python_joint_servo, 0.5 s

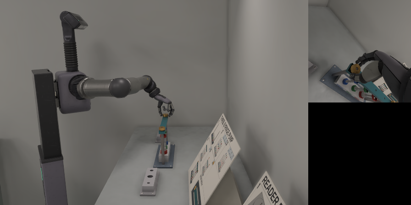R joints 108 72 72 124 -122 -83 87, 473 -250 187, -1 0 -100, 84 -54 -1, 31, tips 12 18 105, 20 61 105, 6 61 106, -9 34 55. Torso joints 806. Base. Camera -210 -1712 604, 38 90 -21, 92 -40 -4
arm.servo_j([1.878, 1.251, 1.256, 2.159, -2.137, -1.454, 1.524])
arm.gripper.move(0.031)
arm.move_thumb(0.012, 0.018, 0.105)
arm.move_index(0.020, 0.061, 0.105)
arm.move_middle(0.006, 0.061, 0.106)
arm.move_ring(-0.009, 0.034, 0.055)
torso.move(0.806)
base.move(0.000, 0.000, 0.000)

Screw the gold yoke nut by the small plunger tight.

arm.servo_j([1.916, 1.444, 1.225, 1.980, -1.497, -0.910, -0.059])
arm.gripper.move(0.029)
arm.move_thumb(0.012, 0.020, 0.105)
arm.move_index(0.020, 0.059, 0.105)
arm.move_middle(0.006, 0.059, 0.106)
